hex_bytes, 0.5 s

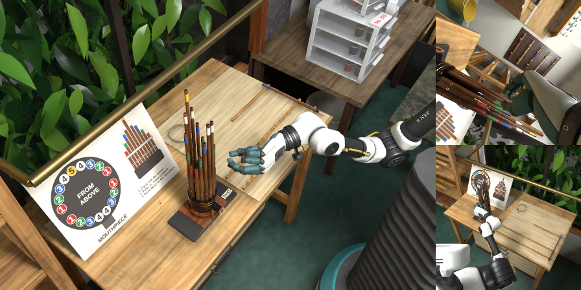R 42 855 680, -98 12 14, -14 1 -99, 13, tips 15 33 125, 24 61 126, 6 61 126, -10 40 66, -21 39 59. Base. Camera 1136, 0 76 65, 100 0 0

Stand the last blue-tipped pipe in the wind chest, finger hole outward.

BBC5E280E699D257D6DBE800800800800800800800800800800800800800800800800800800
